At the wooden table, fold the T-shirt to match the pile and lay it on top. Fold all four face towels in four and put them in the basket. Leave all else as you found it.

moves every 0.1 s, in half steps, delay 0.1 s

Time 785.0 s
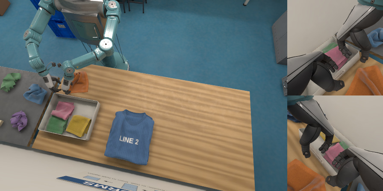C568 R340765376519597516506515401038t515520624i521573626m504573625e295724456 L360765373486597521534485593038t515480625i521427626m504427626e438713423

R491506508498514502500t500501500i500499500m500499500 L515504505498502502500t500499500i500501500m500501500
R487512515499524504500 L524506508
R485514517497530505500 L530508508498502502500
R485516517495532505500 L531508510499504504500t500499500
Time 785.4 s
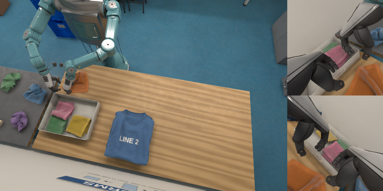C568 R338766377518597513496514401036t515521624i521572626m504573625e293725458 L363765373485597520534486593037t515479625i521428625m504427626e443714423

R485516515497532507500i500499500 L530508508497504505500t500498500i500501500m500501500
R487518517497532507500t500501500m500499500 L530508508497504505500t500499500
R487518515497532507500t501500500 L528510509t500499500
R489520514497532507500t501504499i500497499m500498499 L526510509498502502500i500501500m500501500
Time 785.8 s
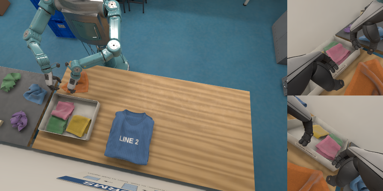C568 R335769380517598506473510404035t515521624i521572626m504572625e291728460 L370767375483597518537489592034t515478625i521428625m504428626e452716424

R491520514497532507500t500502500i500499500m500499500 L524510509497504505500t500499500
R493520514497532507500t500504500i500497500m500499500 L522510510i500501500
R494520513497532507500t500509499i500494499m500497500 L520510510498502502500
R496520513499532506500t500499500i500501500m500499500e517506493 L518510511498500502500
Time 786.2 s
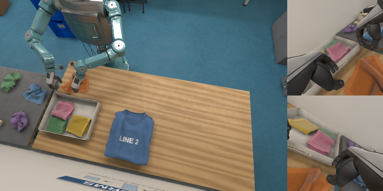C568 R333774383513599500450506414031t515524624i521570625m504571625e292732461 L375769377481597517539492592033t515477625i521429625m504429626e459718425

R498520511502532508500i500502500 L518510509498498502500t500499500m500501500
R498520511502532508500t500495501 L518512509496498501500
R498522511502532508500 L518512509496498501500
R496522511502532508500 L516510511498498500500
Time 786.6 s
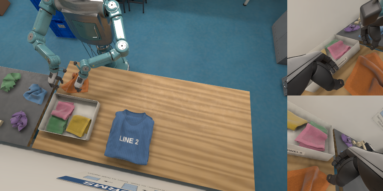C568 R332778385508600498431503428030t515524624i521570625m504569625e296733460 L379771379479597515539494592032t515477625i521430625m504430626e464720427

R498524511501532506500 L514510509498496502500i500501500
R500524508501532506500 L514512509496496503500
R500524508502532508500 L514512509e517500505
R500524508502532508500 L512512510498498500500
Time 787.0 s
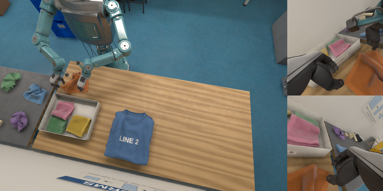C568 R331783387502600497416500446031t515524624i521570625m504569625e303736458 L382774381478597512536497593031t515477625i521430625m504430626e469722429

R500524508500532508500t500501500 L510510508498496500500t500499500
R500522508501530506500 L508510509496496501500
R501520506501526506500 L507510507
R503514504501518504500 L505508505
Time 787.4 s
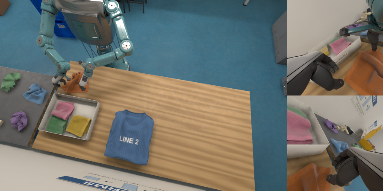C568 R331788389497600498406496467030t515524624i521570625m504569625e311738456 L384776383477597509534499594030t515476625i521431625m504430626e471722430

R500510502500512502500 L503506504
hold
R500502500500502500500
hold
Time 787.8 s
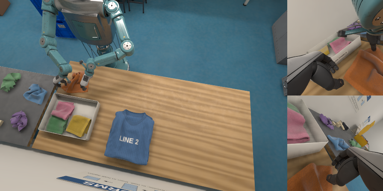C568 R331790390495600499403495477030t515524624i521570625m504569625e316739456 L385777384477597509534499594030t515476625i521431625m504430626e472723430

hold
hold
L500500500498498500500
hold
R500500498 L500500500500500500500
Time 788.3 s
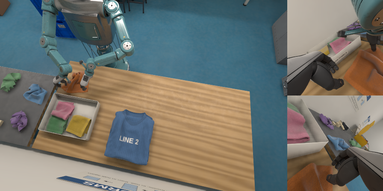C568 R331790390495600499403495477030t515524624i521570625m504569625e316739456 L385777384477597508534500594030t515476625i521431625m504430626e472723430

hold
hold
hold
R500504500i500499500
R502508500m500499500
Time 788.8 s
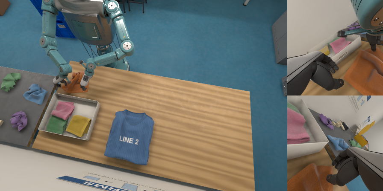C568 R331790390495600499403495477030t515524624i521570625m504569625e316739456 L385777384477597508534500594030t515476625i521431625m504430626e472723430

R502510500498502502500
R502510500t500501500i500499500
R502512502
R502510502
